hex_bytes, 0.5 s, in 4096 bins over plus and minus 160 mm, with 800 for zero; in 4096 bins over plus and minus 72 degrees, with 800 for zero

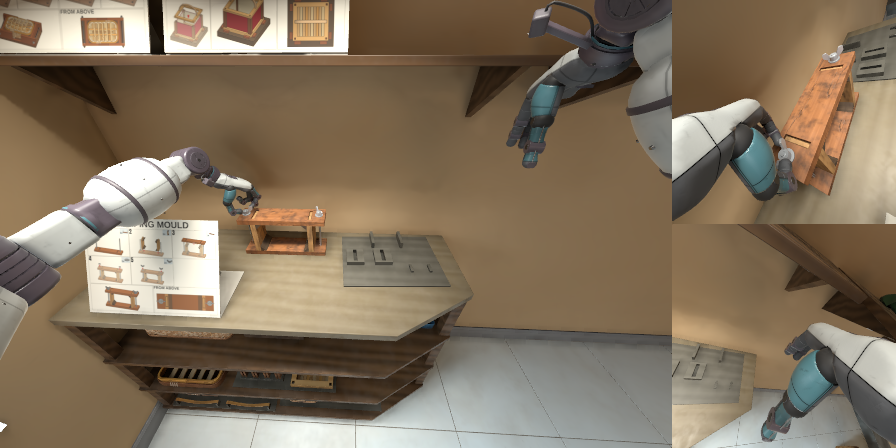R 384 139 465, 0 100 0, 42 0 91, 119, tips 21 -14 152, 30 130 154, 6 130 155. L -350 461 738, 0 100 1, -67 1 -74, 14, tips 26 -34 134, 25 -83 136, 8 -54 93. Camera 642, 0 58 82, 100 0 0

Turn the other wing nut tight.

7FD8008008008008000008008008008008008008008008008107F07FC7FD7FE9E4FFF7EF7F47F880B80A7F2800800800
